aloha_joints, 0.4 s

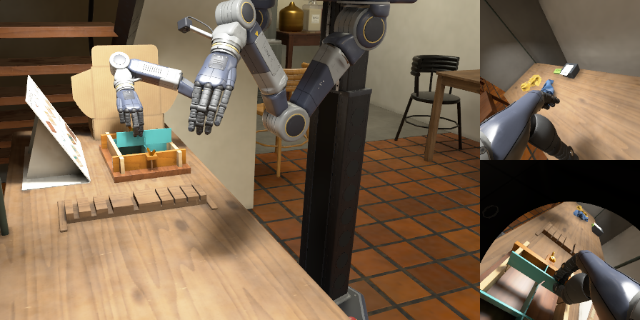R joints 47 36 -12 69 49 -116 -96, 435 -364 883, -1 7 -100, 24 97 7, 0, tips 15 39 124, 24 52 126, 6 52 125, -10 40 58, -21 38 54. L joints -13 46 6 98 -28 -111 35, 553 197 1071, 9 -12 -99, -74 -67 2, 96, tips 15 12 123, 21 -106 124, 4 -106 125, -13 -107 122, -28 -104 102. Torso joints 624. Base. Camera 1083 1003 1328, -58 -74 -34, -79 61 3
[-0.221, 0.804, 0.100, 1.717, -0.486, -1.930, 0.615, 1.00, 0.015, 0.012, 0.123, 0.021, -0.106, 0.124, 0.004, -0.106, 0.125, -0.013, -0.107, 0.122, -0.028, -0.104, 0.102, 0.817, 0.625, -0.212, 1.208, 0.861, -2.018, -1.668, 0.00, 0.015, 0.039, 0.124, 0.024, 0.052, 0.126, 0.006, 0.052, 0.125, -0.010, 0.040, 0.058, -0.021, 0.038, 0.054, 0.624, 0.000, 0.000, 0.000]

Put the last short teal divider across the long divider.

[-0.221, 0.804, 0.100, 1.717, -0.486, -1.930, 0.615, 1.00, 0.015, 0.012, 0.123, 0.021, -0.106, 0.124, 0.004, -0.106, 0.125, -0.013, -0.107, 0.122, -0.028, -0.104, 0.102, 0.819, 0.614, -0.212, 1.184, 0.858, -1.999, -1.691, 0.00, 0.017, 0.057, 0.117, 0.022, 0.044, 0.123, 0.005, 0.044, 0.121, -0.010, 0.040, 0.059, -0.020, 0.038, 0.054, 0.624, 0.000, 0.000, 0.000]
